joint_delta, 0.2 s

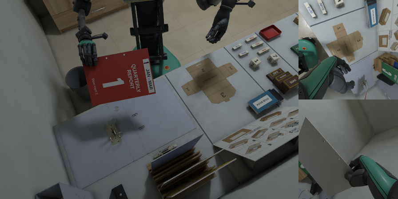R joints 8 37 -1 109 66 -4 -41, 604 -281 1070, 92 8 -37, 33 30 89, 0, tips 16 46 122, 21 59 125, 1 54 124, -12 52 120, -27 55 110. L joints 17 25 19 119 57 -99 137, 507 283 1051, 68 -72 -15, -3 -24 97, 30, tips 15 -24 125, 21 -70 126, 4 -69 126, -12 -70 122, -27 -72 109. Torso joints 286. Base. Camera 1217 -53 1824, -47 0 -88, 10 99 -5

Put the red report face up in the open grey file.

R495440451483449618461501t499537475i498470483m504484491r501494497l500500500 L563474458447464520575501t500500500i500500500m500500499l500500500 B500500500
